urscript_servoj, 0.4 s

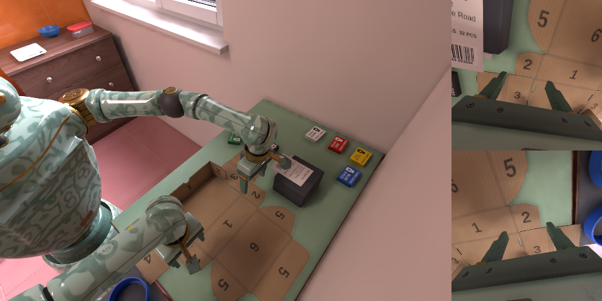R joints 124 14 -107 84 -101 90 -114, 587 -36 53, 3 5 -100, -45 -89 -6, 79. L joints 112 18 -90 41 133 -115 35, 711 211 68, -3 -5 -100, -45 -89 6, 80. Torso joints 147. Base. Camera 775 -197 686, -22 62 -75, 96 27 -6
servoj([2.1568, 0.2519, -1.8701, 1.4622, -1.7651, 1.5685, -1.9876]) # right
rq_move(72) # right
servoj([1.9631, 0.3061, -1.5724, 0.7087, 2.3241, -2.0052, 0.6080]) # left
rq_move(69) # left
set_torso([0.147])
set_base([0.000, 0.000, 0.0000])

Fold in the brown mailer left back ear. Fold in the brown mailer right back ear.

servoj([2.1558, 0.2510, -1.8706, 1.4650, -1.7674, 1.5659, -1.9824]) # right
servoj([1.9374, 0.3077, -1.5698, 0.7167, 2.2846, -1.9633, 0.5842]) # left
set_base([0.000, 0.000, -0.0002])
